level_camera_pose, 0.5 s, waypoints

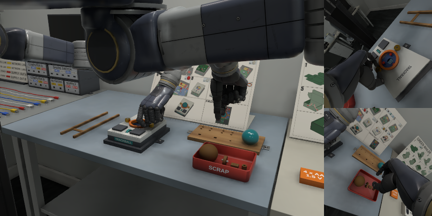R 153 229 645, 0 100 0, 48 0 88, 12, tips 15 28 124, 15 66 126, 6 44 74, -10 40 66, -21 39 59. L -33 336 807, 1 100 0, 72 -1 69, 11, tips 19 -29 106, 18 -64 108, 7 -45 63, -10 -43 56, -22 -41 51. Base. Camera 382, 0 32 95, 100 0 0
R538557411500600500548500588012t500500500i500500500m500500500r500500500l500500500 L492584452501600500572499569011t500500500i500500500m500500500r500500500l500500500 B500500500

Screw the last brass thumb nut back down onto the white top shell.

L492584451500600500572500569011t499500500i499499500m500501510r500502508l500502505
